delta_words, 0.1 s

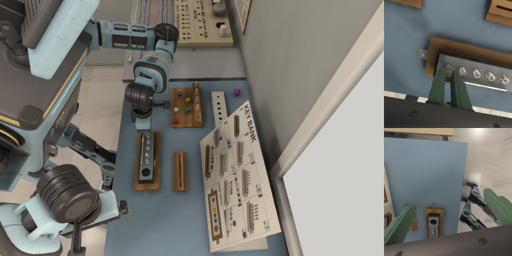R -191 615 143, 0 100 -1, -94 0 -33, 110. L -151 826 541, 0 100 0, 5 0 -100, 11. Base. Camera 920, 2 83 56, 100 -2 0

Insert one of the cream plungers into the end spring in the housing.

R right 0 L down 6 open 10 B500500500
